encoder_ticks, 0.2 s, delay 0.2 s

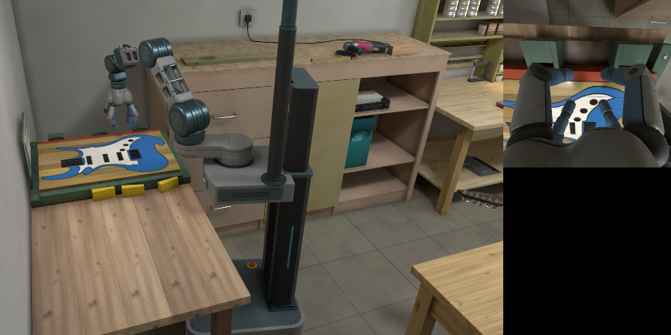R joints 2 51 36 82 -2 64 158, 497 -354 928, -1 4 -100, -87 49 3, 70, tips 0 -44 157, 45 0 157, 0 45 157, -46 0 157. Torso joints 591. Base. Camera 286 1529 1770, -17 -86 -49, -99 16 6
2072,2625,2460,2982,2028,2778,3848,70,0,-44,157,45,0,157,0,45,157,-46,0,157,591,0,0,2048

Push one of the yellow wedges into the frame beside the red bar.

2009,2632,2365,3115,2148,2702,3519,54,0,-37,157,38,0,158,0,37,157,-38,0,157,591,0,0,2048
